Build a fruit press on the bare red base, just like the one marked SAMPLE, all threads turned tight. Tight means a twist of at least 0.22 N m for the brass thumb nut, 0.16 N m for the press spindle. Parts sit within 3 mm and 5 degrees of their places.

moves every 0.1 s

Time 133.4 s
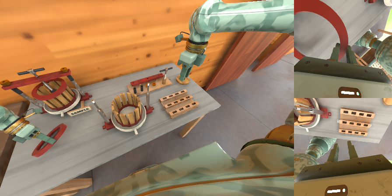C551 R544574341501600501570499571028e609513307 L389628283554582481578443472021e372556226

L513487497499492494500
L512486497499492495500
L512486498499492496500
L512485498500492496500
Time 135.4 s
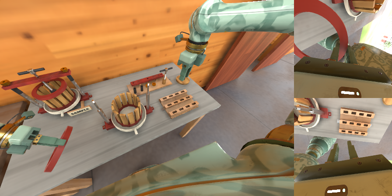C551 R544574341501600501570499571028e609513307 L424602274572570502570428503022e369546204

L539474495500497500500
L539474498501498500500
L540475502501498500500
L540476506e499500523
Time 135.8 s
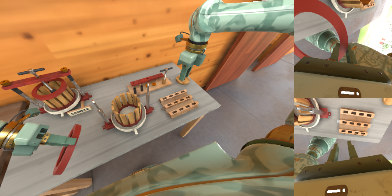C551 R544574341501600501570499571028e609513307 L441592273572569505569428505022e368545206

L540477510e499500531
L540478513500500500500e502502539
L539478516e504500543
L538479518
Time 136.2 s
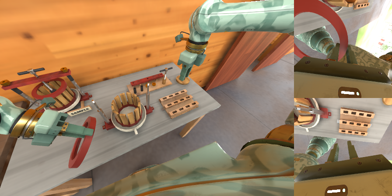C551 R544574341501600501570499571028e609513307 L458583278572569505569428506022e369546222

L537480521
L535482524501501500500
L530484529501502501500
L525487533501503501500
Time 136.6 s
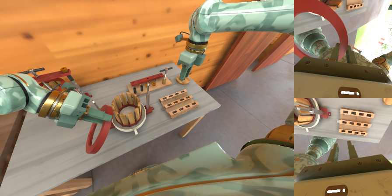C551 R544574341501600501570499571028e609513307 L472577288572569504569428505022e375545242

L520490537501504501500
L514493538500504501500
L509496539500504501500
L506498540501504501500
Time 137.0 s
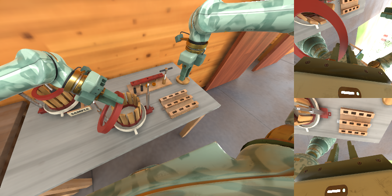C551 R544574341501600501570499571028e609513307 L479574304572570499570428500022e384544258

L504499541501505501500
L503499540501505501500
L501500535500504501500
L499502530500502501500
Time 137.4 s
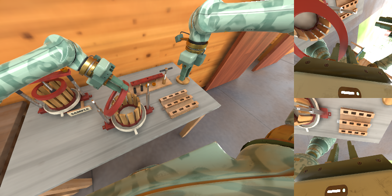C551 R544574341501600501570499571028e609513307 L481575320571570494570429495022e394545269

L496504523501501501500
L494505517
L495503509
L497501503
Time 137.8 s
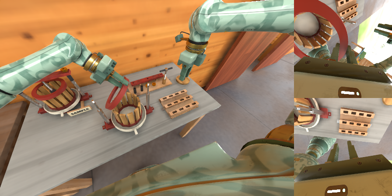C551 R544574341501600501570499571028e609513307 L479577328571570493570429494022e399546272

hold
hold
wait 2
L499497499
hold
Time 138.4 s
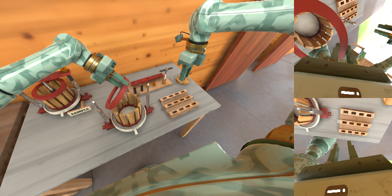C551 R544574341501600501570499571028e609513307 L479577328571570493570429494022e398546272

hold
hold
L499505498500500502500
L498512498500499504500
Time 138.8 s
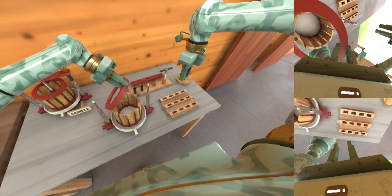C551 R544574341501600501570499571028e609513307 L479579328570571493571430494022e398546272

L499515498500499504500
L502513498500500504500
L505512498501500506500
L507510499501500509500
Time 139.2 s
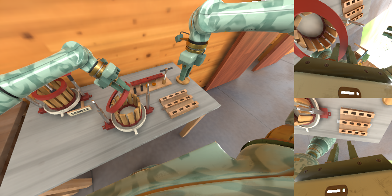C551 R544574341501600501570499571028e609513307 L480585327565576494575434494022e399548273

L508509498501500510500
L509509498501500511500
L509509498502500512500
L509509498502501513500
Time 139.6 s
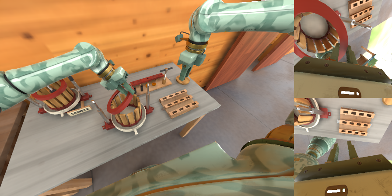C551 R544574341501600501570499571028e609513307 L484590327553585496584447493022e404545276

L508510499501500513500
L508511499501500513500
L508510499502500512500
L507509498502500512500
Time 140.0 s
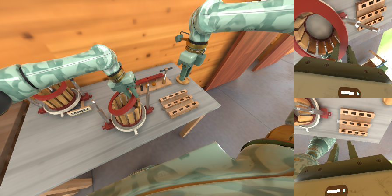C551 R544574341501600501570499571028e609513307 L488596327538593497592462493022e411541281

L506509498501500511500
L505509498501500510500
L506509498501501510500
L505508499501501510500
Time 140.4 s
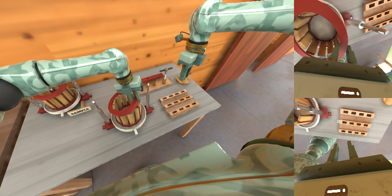C551 R544574341501600501570499571028e609513307 L490601326523597498597476492022e418539284

L505507499501500508500
L504506499501500507500
hold
L501499499
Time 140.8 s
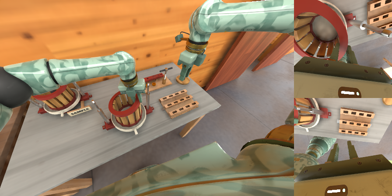C551 R544574341501600501570499571028e608513307 L491603326516599498598484492022e424538286

L500498499
hold
hold
L501500499500500503500
L501503499501500505500
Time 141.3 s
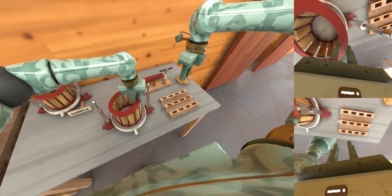C551 R545574341501600501570499571028e609513307 L491604326514599498599486492022e424538286

L502504499501500506500
L502504499501500505500
L502504499500500505500
L502503499500501506500
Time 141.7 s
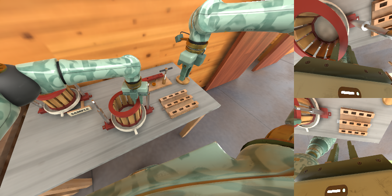C551 R544574341501600501570499571028e609513307 L492607326507600498599493492022e428537287

L501503499500501505500
L501503499501500505500
L500503499501500505500
L501502499501500504500
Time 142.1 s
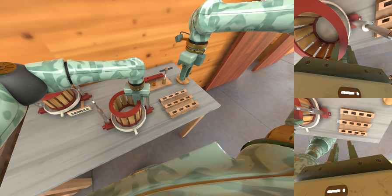C551 R544574341501600501570499571028e609513307 L492609326502600499600498491022e432537288

L500502499500500504500
L500503499500500504500
L501503499501500504500
L501503499501500504500
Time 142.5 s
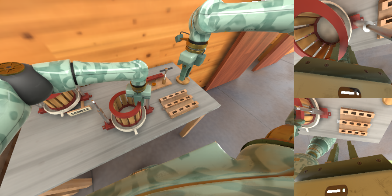C551 R544574341501600501570499571028e609513307 L493611326496600500600504491022e435537288

L500503499500500504500
L500502499500500504500
L500501499
hold
